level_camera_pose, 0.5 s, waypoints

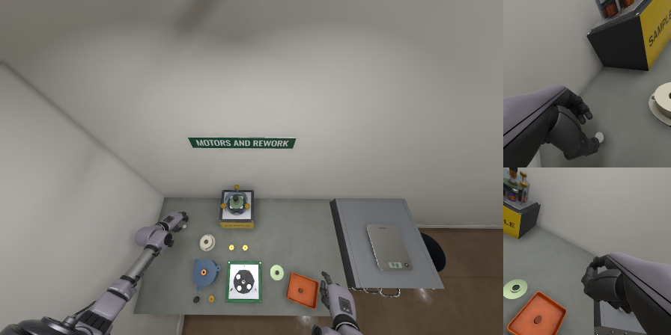R 261 773 -77, 0 100 0, 31 0 95, 0, tips 32 78 94, 26 110 121, 5 41 64, -11 37 59, -27 36 54. L -363 958 205, 1 100 0, -38 0 -93, 33, tips 15 -24 124, 23 -72 126, 5 -71 125, -11 -40 66, -27 -38 60. Base. Camera 1019, 0 87 50, 100 0 0
R565693231500600500531500595000t500500500i500500500m500500500r500500500l500500500 L409739301501600500462500407033t500500500i500500500m500500500r500500500l500500500 B500500500

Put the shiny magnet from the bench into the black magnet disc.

L409740302500600500465500406018t501489498i500508498m500506498r500500498l500500499
